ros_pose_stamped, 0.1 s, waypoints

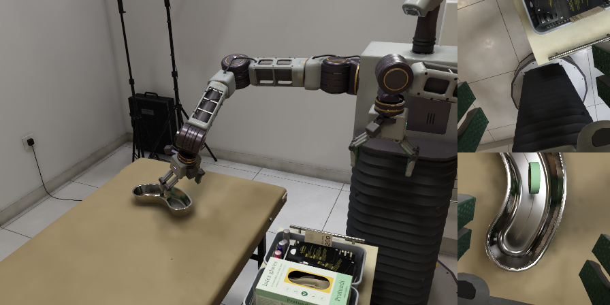R 437 -669 823, -18 -38 -91, -91 41 1, 112. L 507 -31 1064, 0 0 -100, 0 -100 0, 112. Camera 1483 61 1596, -79 -41 -46, -44 90 -4
right_pose: {position: {x: 0.4369, y: -0.6693, z: 0.8228}, orientation: {x: 0.532, y: -0.818, z: 0.116, w: 0.183}}
right_gripper: {position: 0.1119}
left_pose: {position: {x: 0.5066, y: -0.0310, z: 1.0641}, orientation: {x: -1.000, y: 0.000, z: 0.001, w: 0.001}}
left_gripper: {position: 0.1120}

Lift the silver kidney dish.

right_pose: {position: {x: 0.4272, y: -0.6995, z: 0.7830}, orientation: {x: 0.533, y: -0.818, z: 0.117, w: 0.182}}
right_gripper: {position: 0.1120}
left_pose: {position: {x: 0.5067, y: -0.0313, z: 1.0640}, orientation: {x: -1.000, y: 0.000, z: 0.001, w: 0.000}}
